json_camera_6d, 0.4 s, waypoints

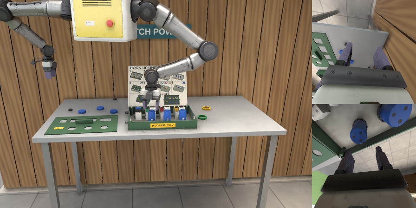R -27 16 1417, 0 95 32, 97 8 -21, 58. L -720 -191 1749, -1 94 33, -2 -33 94, 58. Base. Camera 614, 0 -94 -33
{"right": {"position": [-0.027, 0.016, 1.417], "rotation": [0.224, -0.307, 0.925, 0.974, 0.076, -0.211], "gripper": 0.058}, "left": {"position": [-0.720, -0.191, 1.749], "rotation": [-1.000, -0.001, -0.016, -0.015, -0.328, 0.945], "gripper": 0.058}, "base": [0.000, 0.000, 0.000]}

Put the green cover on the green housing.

{"right": {"position": [-0.027, 0.017, 1.415], "rotation": [0.224, -0.307, 0.925, 0.974, 0.075, -0.211], "gripper": 0.058}, "left": {"position": [-0.720, -0.190, 1.748], "rotation": [-1.000, -0.001, -0.016, -0.015, -0.327, 0.945], "gripper": 0.058}, "base": [-0.095, -0.030, -0.177]}
